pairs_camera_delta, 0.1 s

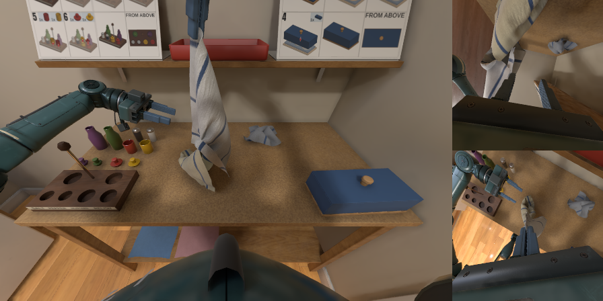R -55 -220 273, -24 53 81, 74 -44 51, 2. L -182 -111 482, 94 26 21, 2 -67 74, 49. Base. Head 0 41. Camera 511, 0 -75 -66

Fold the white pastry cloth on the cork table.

R: position x=-11 y=-2 z=+2 rotation rx=+0.0 ry=-0.7 rz=+0.0 grip=-2 | L: position x=-8 y=-2 z=+1 rotation rx=+0.0 ry=+0.4 rz=+1.0 | base forward=+0 left=+0 turn_left=+0.0
